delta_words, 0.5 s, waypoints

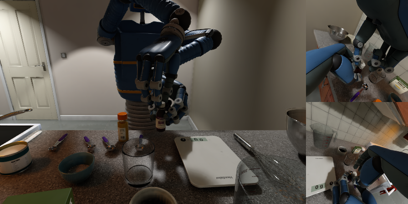R 23 137 485, -6 99 -9, -59 -10 -80, 36, tips 27 44 198, 42 106 200, 11 106 199, -18 65 106. L 35 203 492, -31 55 -77, -93 0 38, 26, tips 27 -47 198, 42 -98 199, 11 -99 199, -18 -68 91. Camera 1214, 0 30 95, 100 -1 0

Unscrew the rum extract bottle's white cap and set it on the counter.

R right 1 down 4 away 5 cw 6 open 1t500500500i500501500m500500500r500500500 L up 1 ccw 2 close 15t503467490i497517494m499518492r500501500
